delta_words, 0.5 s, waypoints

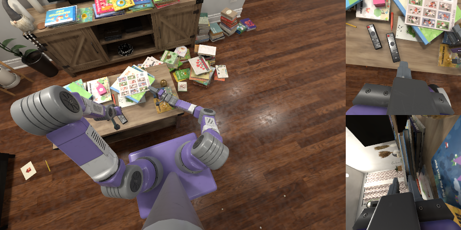R -183 890 571, -85 -2 52, -2 100 0, 26. L -351 765 319, -10 91 41, 97 0 24, 0. Camera 974, 0 93 36, 100 0 0

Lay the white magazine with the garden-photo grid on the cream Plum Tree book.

R right 39 up 9 near 24
